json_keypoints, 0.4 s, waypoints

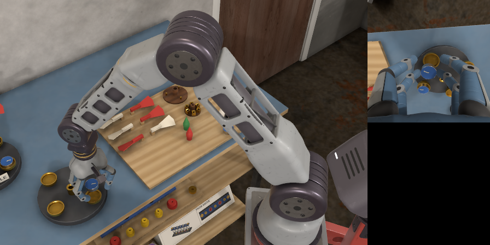R 810 -63 889, 0 0 -100, 73 69 0, 45, tips 18 -31 147, 18 31 147, -18 24 149, -18 -25 150. Camera 484 620 1906, 8 -68 -73, -99 -12 0
{"arm": {"points": [810.1, -63.7, 1008.7, 785.9, -85.8, 888.8, 833.3, -41.1, 888.7], "thumb": [18.4, -30.5, 146.7], "index": [18.4, 30.6, 146.6], "middle": [-18.4, 24.0, 149.4], "ring": [-18.4, -25.4, 149.6]}}

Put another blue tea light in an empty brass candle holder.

{"arm": {"points": [814.3, -59.6, 1007.2, 791.2, -81.4, 887.0, 839.2, -36.9, 887.5], "thumb": [18.4, -30.6, 146.7], "index": [18.4, 30.8, 146.6], "middle": [-18.4, 19.9, 149.1], "ring": [-18.4, -21.3, 149.2]}}
